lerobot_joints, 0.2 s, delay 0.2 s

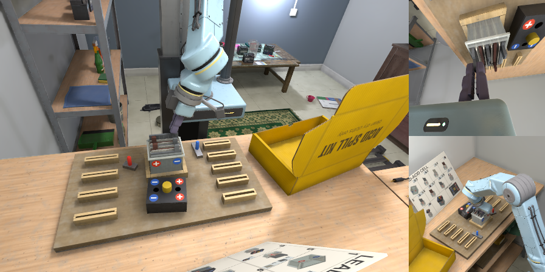R joints 13 25 0 104 -41 58 78, 528 -172 144, 0 -34 -94, 100 0 0, 4. Torso joints 484. Camera 1003 -245 513, -74 24 -63, 25 97 8
{"j1.pos": 12.6, "j2.pos": 24.7, "j3.pos": -0.3, "j4.pos": 104.2, "j5.pos": -40.8, "j6.pos": 58.0, "j7.pos": 78.0, "grip.pos": 6, "t1.pos": 483.8}

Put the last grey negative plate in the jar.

{"j1.pos": 12.2, "j2.pos": 26.0, "j3.pos": -0.8, "j4.pos": 105.5, "j5.pos": -40.8, "j6.pos": 55.0, "j7.pos": 80.4, "grip.pos": 27, "t1.pos": 483.9}
